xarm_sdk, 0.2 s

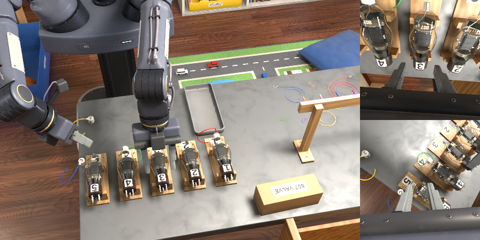R 649 -95 932, -11 50 -86, 72 63 27, 28. L 734 89 894, 34 0 -94, 0 100 0, 53. Camera 1323 52 1768, -64 10 -77, 17 99 -1
right.set_servo_cartesian([649.1, -95.0, 932.1, 162.3, -25.8, 139.0])
right.set_gripper_position(215)
left.set_servo_cartesian([734.4, 88.9, 893.5, -179.9, 19.9, 180.0])
left.set_gripper_position(409)

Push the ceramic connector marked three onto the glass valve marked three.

right.set_servo_cartesian([636.2, -109.7, 902.6, 164.7, -33.5, 132.4])
left.set_servo_cartesian([734.8, 88.8, 893.9, -179.8, 20.1, 180.0])
